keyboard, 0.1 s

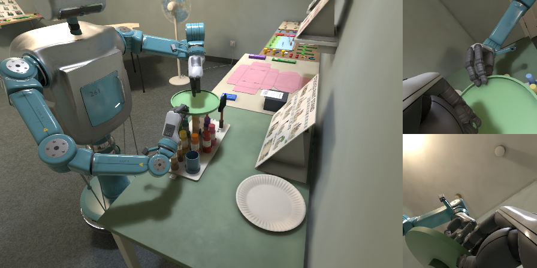R -68 434 696, 40 15 91, 7 -99 14, 0, tips 16 39 123, 21 55 125, 4 54 124. L -30 403 782, 0 100 0, -10 0 99, 0, tips 22 -44 80, 17 -46 124, 6 -43 75. Base. Camera 1419, -1 61 79, 100 1 0

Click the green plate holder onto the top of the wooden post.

R> a1 f1 w1 x1 L> f3
